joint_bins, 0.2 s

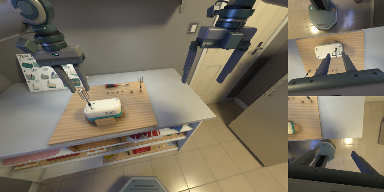R joints 127 47 -92 117 -56 101 -107, 451 -224 1194, 0 0 -100, 0 -100 0, 128. L joints 115 55 -85 120 116 -104 -98, 462 278 1139, 0 0 -100, -21 98 0, 45. Torso joints 671. Base. Camera 137 0 1401, 73 0 -69, 0 -100 0

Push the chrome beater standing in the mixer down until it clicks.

128 128 128 128 128 128 128 255 132 128 124 127 130 129 127 90 128 128 128 128
